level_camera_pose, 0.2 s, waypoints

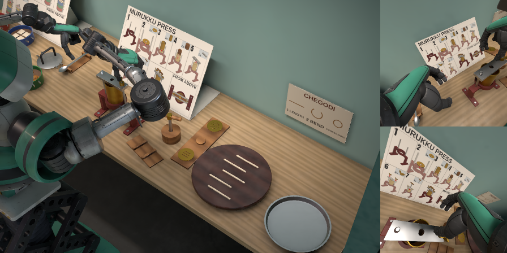R -264 1227 1377, 0 100 -1, 83 0 56, 49, tips 15 11 125, 24 75 125, 6 76 125, -10 40 66, -21 40 59. L -453 1221 1494, 25 92 -30, -77 0 -64, 44, tips 15 -17 124, 23 -76 125, 6 -76 125, -10 -40 66, -21 -39 60. Base. Camera 1445, -3 74 67, 100 4 0
R434807594500600499583500556049t500500500i500500500m500500500r500500500l500500500 L387805623525592470423500436044t500500500i500500500m500500500r500500500l500500500 B500500500

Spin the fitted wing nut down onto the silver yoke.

R439807593500600499583500556042t502508500l500500499 L387805623524592470423499436044r500500499
